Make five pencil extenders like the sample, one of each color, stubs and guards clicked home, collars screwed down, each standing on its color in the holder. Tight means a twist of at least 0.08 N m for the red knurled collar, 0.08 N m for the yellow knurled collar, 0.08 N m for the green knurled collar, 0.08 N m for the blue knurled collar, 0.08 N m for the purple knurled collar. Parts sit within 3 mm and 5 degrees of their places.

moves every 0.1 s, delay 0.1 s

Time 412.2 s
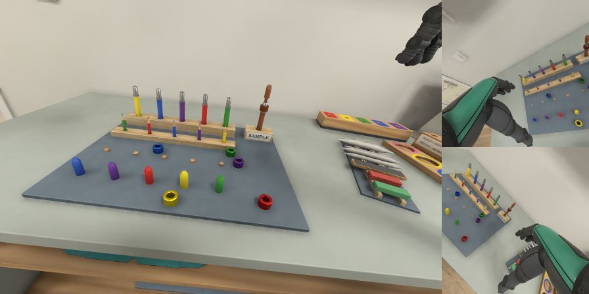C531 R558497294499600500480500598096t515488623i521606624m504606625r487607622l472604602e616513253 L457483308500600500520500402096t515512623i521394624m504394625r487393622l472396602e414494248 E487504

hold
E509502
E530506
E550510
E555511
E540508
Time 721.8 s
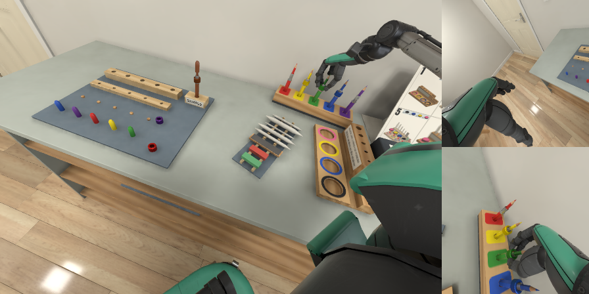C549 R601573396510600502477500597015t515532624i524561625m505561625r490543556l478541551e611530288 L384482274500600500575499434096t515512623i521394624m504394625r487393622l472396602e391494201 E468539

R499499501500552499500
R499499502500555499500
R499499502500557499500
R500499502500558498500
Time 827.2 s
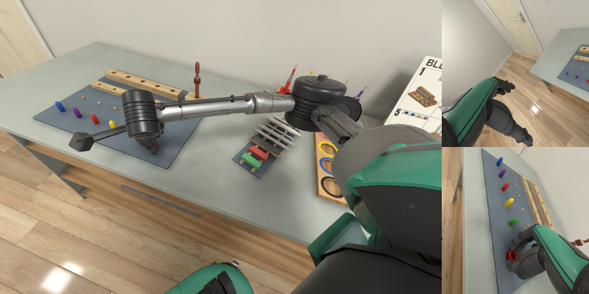C549 R460597328510599506450500587016t515529624i524561625m506560625r490540565l478539559e551548324 L384483274500600500575499434096t515512623i521394624m504394625r487393622l472396602e390494200 E468539

Rt500506499m500496499r500500497
Ri500497499r500500497l501501498
R501497500m500496498l500500498
R501494500500499500500i499497499r500500497l500500498
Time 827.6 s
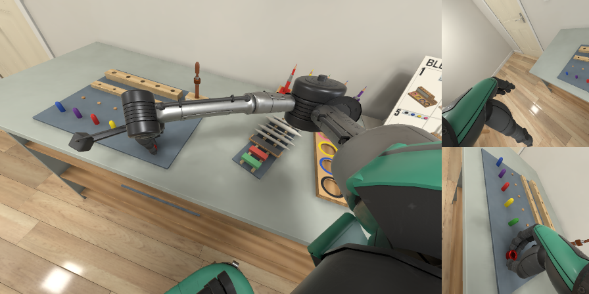C549 R460597328510599506450500587016t516530624i524561625m506559626r490540561l479540556e551548324 L384483274500600500575499434096t515512623i521394624m504394625r487393622l472396602e390494200 E468539

R507484505500498501500t500507498l500500498
R518470513500497501500e524484500
R530464521500496500500r500501498l500501498e537479498
R538467526500495499500t499508498e545481494
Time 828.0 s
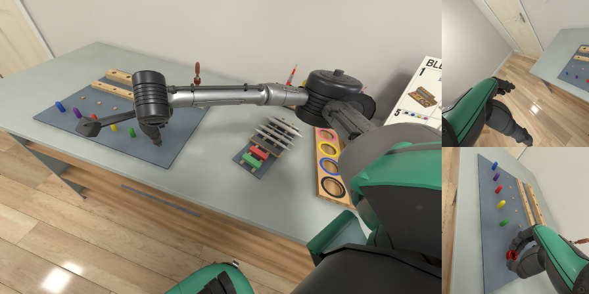C549 R467586333509599507446499584016t516530624i524561625m506559625r490540559l479540553e561543324 L384483274501600500575499434096t515512623i521394624m504394625r487393622l472396602e391494200 E468539

R541473529500495500500l500501498e548485489
R542476531500495500500r499501499e549487484
R543478531500495500500
R544480531500495500500t500509498i500496499m500495498r500501499l500501499
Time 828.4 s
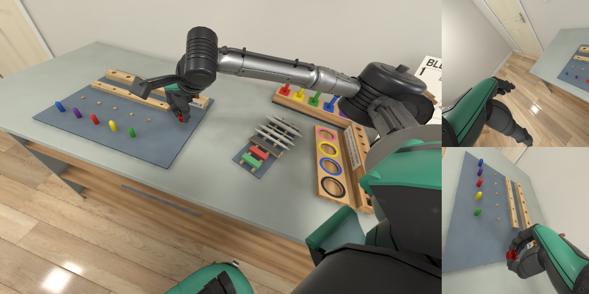C549 R484576346509599508440499580016t515530624i524561625m506560625r490541557l478541552e580537317 L384483274500600500575500434096t515512623i521394624m504394625r487393622l472396602e390494200 E468539

R545482531500495499500r500501499
R545483532500495499500
R545483533500495500500t501509498r500501499
R545484532500495500500
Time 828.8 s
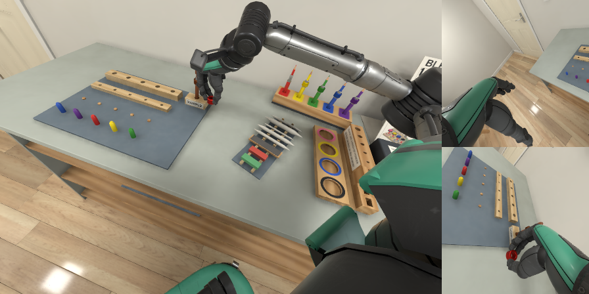C549 R503569359509599509434499575015t515530624i524561625m506560625r490542556l478542551e595534308 L384483274501600500575499434096t515512623i521394624m504394625r487393622l472396602e390494200 E468539

R545485532500495500500
R545486532500495500500
R546486533500495500500
R546487532500495500500
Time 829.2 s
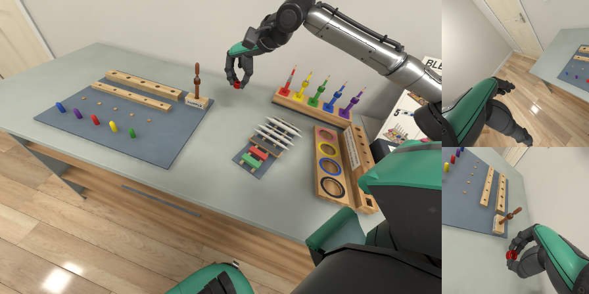C549 R522563373508599509429499570015t515530624i524561625m506560625r490543556l478542551e602532301 L384483274501600500575499434096t515512623i521394624m504394625r487393622l472396602e390494200 E468539

R546487532501495500500
R546488532501495500500
R546489533500495499500
R546490533500495499500
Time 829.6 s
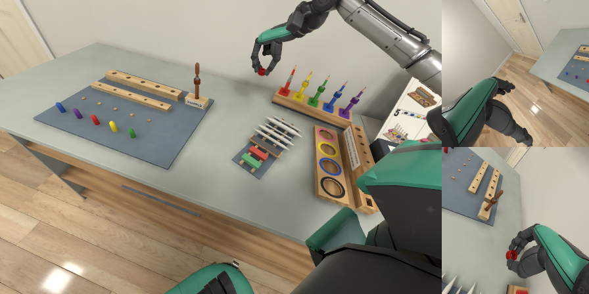C549 R542557387507599511424498565015t515530624i524561625m506560625r490543556l478542551e603532300 L384483274500600500575500434096t515512623i521394624m504394625r487393622l472396602e390494200 E468539

R545490533500495500500
R546491533501496500500
R546492533501495499500e482497519
R547494533501495499500e475493524
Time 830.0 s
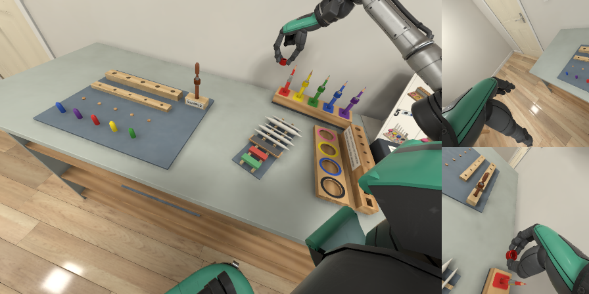C549 R561554401506599511419498559015t515530624i524561625m506560625r490543556l478542551e597532306 L384483274500600500575500434096t515512623i521394624m504394625r487393622l472396602e390494200 E468539

R541497529501495499500e471491525
R531504522501495499500
R519506513
R508503506500499499500
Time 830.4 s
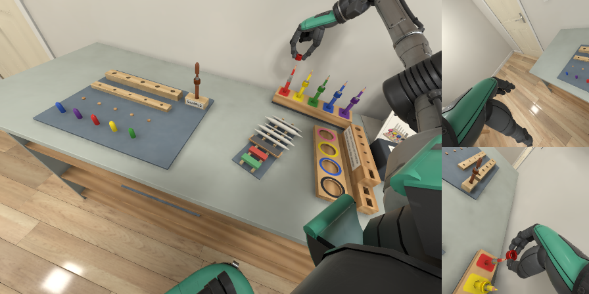C549 R575555410505599512416498554015t515530624i524561625m506560625r490543556l478542551e586529314 L384483274500600500575500434096t515512623i521394624m504394625r487393622l472396602e390494200 E468539

hold
hold
hold
R500505498499500500500
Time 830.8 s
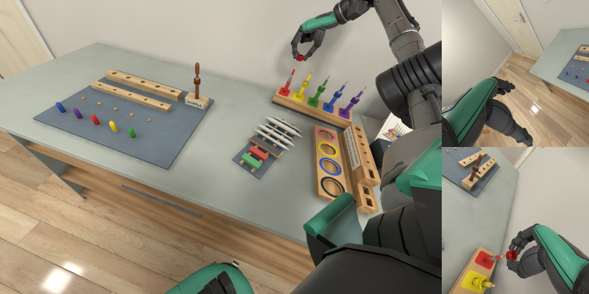C549 R575555411506599512416498554015t515530624i524561625m506560625r490543556l478542551e585528315 L384483274500600500575499434096t515512623i521394624m504394625r487393622l472396602e390494200 E468539

R499509497497500500500
R499513497
R499515499
R500518500
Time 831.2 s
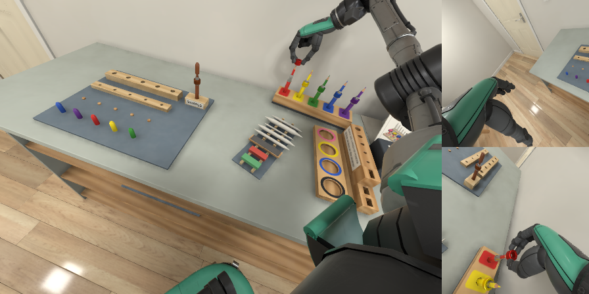C549 R575560410506599509416500554015t515530624i524561625m506560625r490543556l478542551e586530314 L384483274500600500575499434096t515512623i521394624m504394625r487393622l472396602e390494200 E468539

R500519500
R500516499
R500511500
R499506501
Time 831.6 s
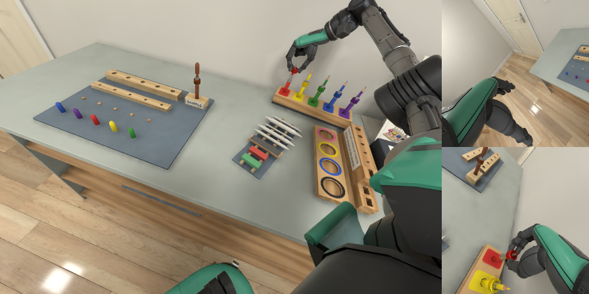C549 R575567410506599509416500554015t515530624i524561625m506560625r490543556l478542551e588533313 L384483274500600500575499434096t515512623i521394624m504394625r487393622l472396602e390494200 E468539

R499504501
R499504501
R500504502
R500504501
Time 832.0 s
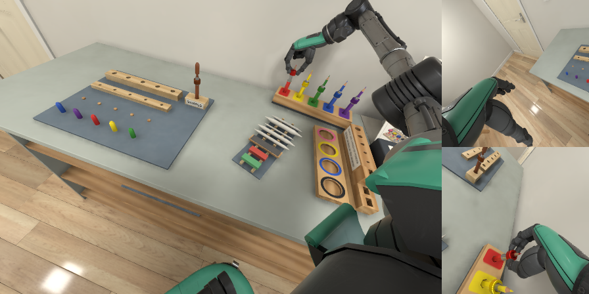C549 R575569411506599510416500554015t515530624i524561625m506560625r490543556l478542551e587533314 L384483274500600500575499434096t515512623i521394624m504394625r487393622l472396602e390494200 E468539

R500504499
hold
hold
hold
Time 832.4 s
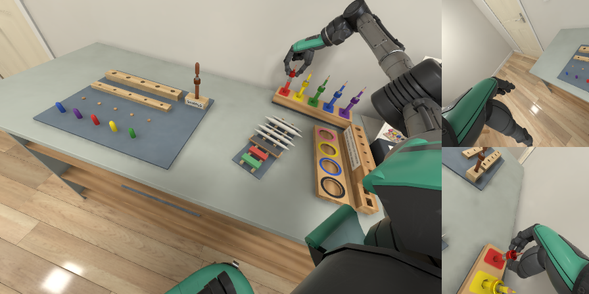C549 R574570410506599510416500554015t515530624i524561625m506560625r490543556l478542551e587534314 L384483274500600500575499434096t515512623i521394624m504394625r487393622l472396602e390494200 E468539

R500505500
R500510500
R500510500
R500506500
R500503499
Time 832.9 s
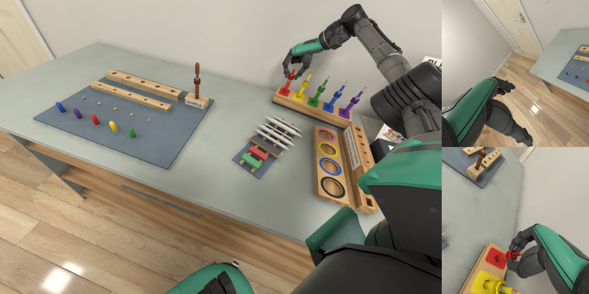C549 R574573410506599510416500554015t515530624i524561625m506560625r490543556l478542551e588535313 L384483274500600500575499434096t515512623i521394624m504394625r487393622l472396602e390494200 E468539

hold
hold
hold
Rt501510497
R500500500500505500500i499496499m500494498
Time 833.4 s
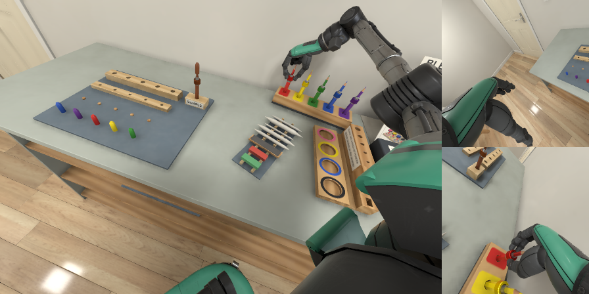C549 R574574410506599510416500554015t515530624i524561625m506560625r490543556l478542551e588535313 L384483274500600500575499434096t515512623i521394624m504394625r487393622l472396602e390494200 E468539

R500501501500521500500
R500501501500538500500
R499501500500547500500
R498501500500549501500
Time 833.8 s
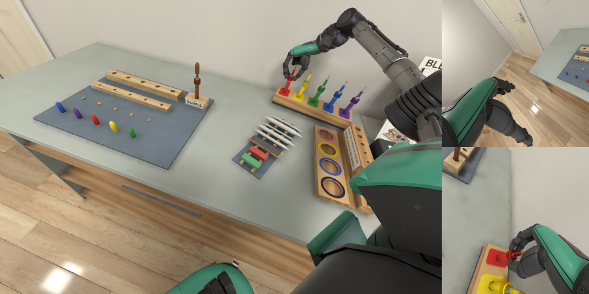C549 R575574411509599506441500581015t515530624i524561625m507560625r490543556l478542551e597535306 L384483274500600500575499434096t515512623i521394624m504394625r487393622l472396602e390494201 E468539

R498502501500549501500
R498502501500552500500
R498501501500556499500e483499515
R498501502500559499500
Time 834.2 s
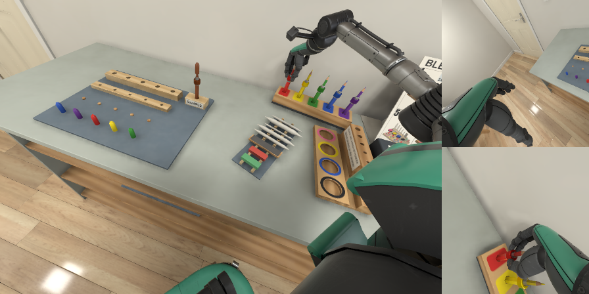C549 R574574411508600498510501599015t515530624i524561625m507560625r490543556l478542551e595535308 L384483274500600500575500434096t515512623i521394624m504394625r487393622l472396602e390494201 E468539

R498501502500559499500
R498501502500555499500
R499501501499550499500
R498500500499541500500
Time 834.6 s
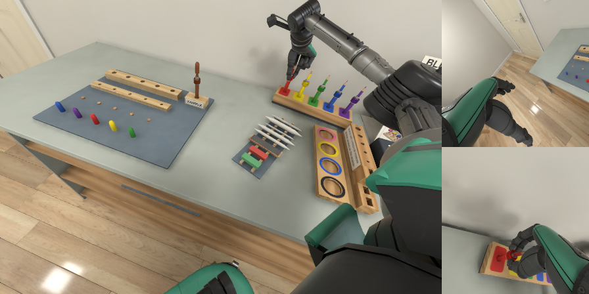C549 R574574411504600493579501561015t515530624i524561625m507560625r490543556l478542551e577535320 L384483274500600500575500434096t515512623i521394624m504394625r487393622l472396602e390494201 E468539

R498500499499523500500
R498501499499508499500
hold
hold
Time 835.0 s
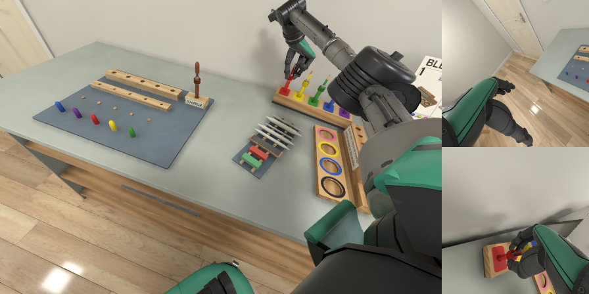C549 R574574411502600491594502535015t515530624i524561625m507560625r490543556l478542551e568534323 L384483274500600500575500434096t515512623i521394624m504394625r487393622l472396602e390494200 E468539

R500500500500500500500
hold
hold
hold
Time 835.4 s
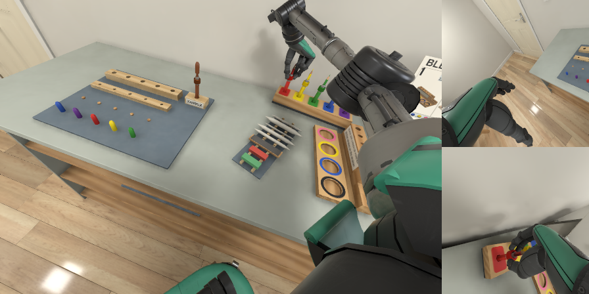C549 R574574411502600491594501535015t515530624i524561625m507560625r490543556l478542551e568534323 L384483274500600500575500434096t515512623i521394624m504394625r487393622l472396602e390494200 E468539

R500500500
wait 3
R499500500500499500500t502509498i499497499
R498501500500494500500t501504499i500499499m500498499
R498501500500478500500t500499500i500501500m500501500
R499501499499461500500i500501500m500501500
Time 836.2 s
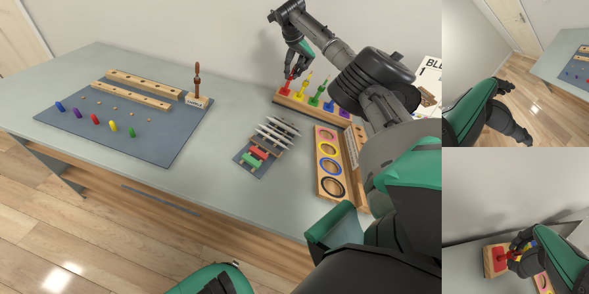C549 R574574411503600491591501542016t515530624i524562625m507560625r490543556l478542551e574535321 L384483274500600500575499434096t515512623i521394624m504394625r487393622l472396602e390494201 E468539

R499501499499449500500t499498500i500501500m500502500
R499500498500443500500t500497500i500502500m500502500
R499499498500441500500
R501499497500441500500t500499500
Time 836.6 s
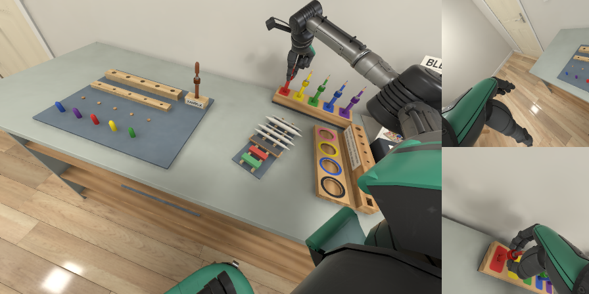C549 R574574411510599496538500592021t515528624i524564625m507563626r490543556l478542551e593536309 L384483274501600500575499434096t515512623i521394624m504394625r487393622l472396602e390494200 E468539

R501499498500444501500t500501500
R502499499501448501500
R502499500501451501500i500501500m500501499r500499502l500499501
R503499500501452501500m500503500r500499504l500500503
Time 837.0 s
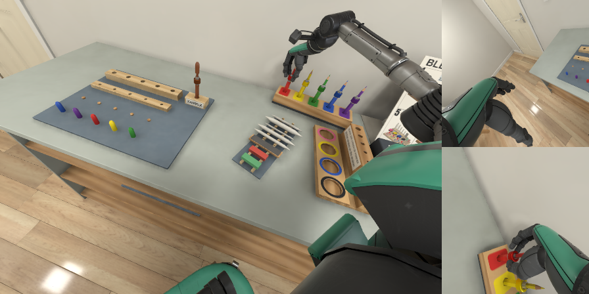C549 R574574410511599505461500592021t515528624i524564625m507563626r490543556l478542551e598535305 L384483274500600500575499434096t515512623i521394624m504394625r487393622l472396602e390494201 E468539

R503499500500452501500l500500503e477499519
R502499499500462501500l500499503
R500497500501480501500r500499505l501497504
hold
